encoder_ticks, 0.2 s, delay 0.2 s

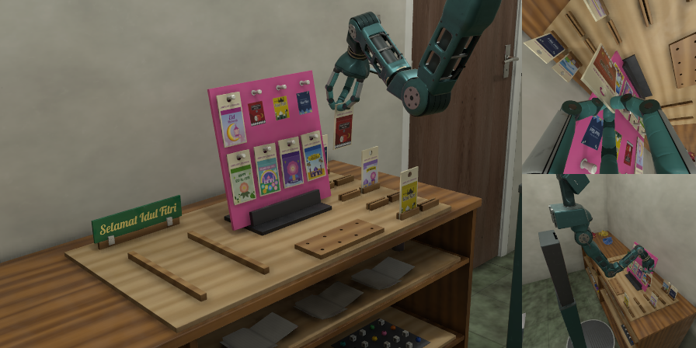R joints 14 22 109 -18 -91 -127, 553 -111 295, 32 19 -93, -42 91 4, 2, tips 0 -9 152, 9 5 149, -8 5 152. Torso joints 838. Base. Camera -566 1298 676, 68 -67 -30, -71 -70 -4
2202,2297,3285,1844,1009,602,2,0,-9,152,9,5,149,-8,5,152,838,0,0,2048

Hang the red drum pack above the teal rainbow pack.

2047,2318,3349,1743,898,672,0,0,-5,150,-5,-3,139,-3,2,150,838,0,0,2048
